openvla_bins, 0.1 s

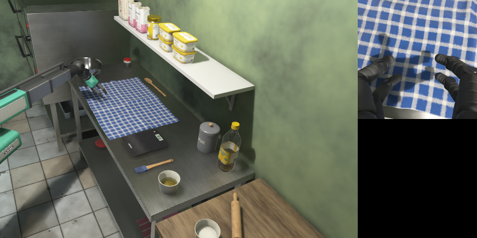R -516 -178 1923, 31 54 78, 67 46 -58, 67, tips 18 -46 147, 18 37 147, -18 40 147, -18 -37 147. Camera 1039, 9 -82 -56

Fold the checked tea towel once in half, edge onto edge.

145 125 131 127 121 112 97 128 130 128 128 125 128 128 125 128 128 130 128
